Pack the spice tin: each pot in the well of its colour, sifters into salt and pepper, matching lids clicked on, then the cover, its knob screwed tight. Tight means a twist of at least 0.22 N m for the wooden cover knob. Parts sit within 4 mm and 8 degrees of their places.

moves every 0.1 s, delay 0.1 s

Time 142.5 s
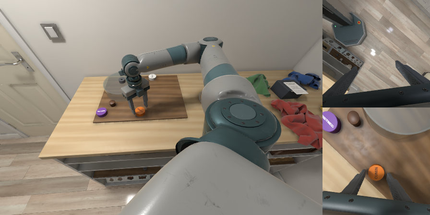C548 R472632363500600500575500566070e554559384 L370576201500600500436500423128e391502118 E449549

R501517500
hold
hold
R500500499501500500460
R500499499501500500460
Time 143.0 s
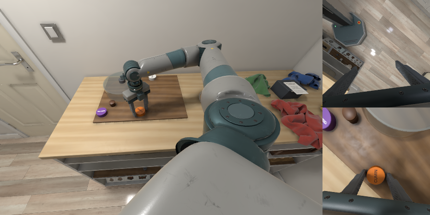C548 R472638363500600500575500566065e554561383 L370576201500600500436500423128e391502118 E449549

R500499499500500500460
R501499500500500500490
R502498500500500500490
R510494501500500500490
R520488503
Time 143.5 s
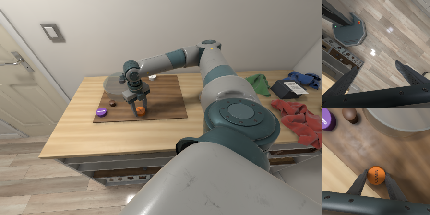C548 R472637363500600500575500566056e554561383 L370576201500600500436500423128e391502118 E449549

R538483506
R553481509
R565482510
R570484511
R572485512
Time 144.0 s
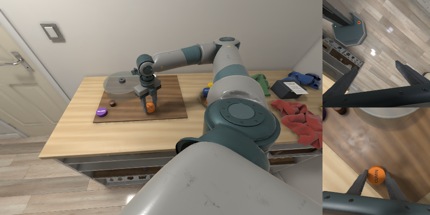C548 R489631366500600500575500566056e570558380 L370576201500600500436500423128e391502118 E449549

R572486512
R572487512
R572488512
R573489511500501500500e565484452
R573489511e561487448
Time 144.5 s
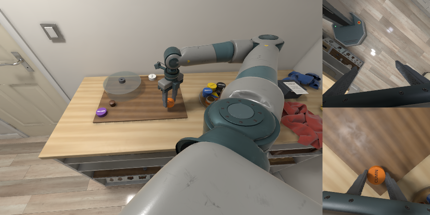C548 R516627371500600500575500566056e598551366 L370576201500600500436500423128e391502118 E449549

R573490512
R572491512
R573491512
R573491511e540490445
R573492511e537492445
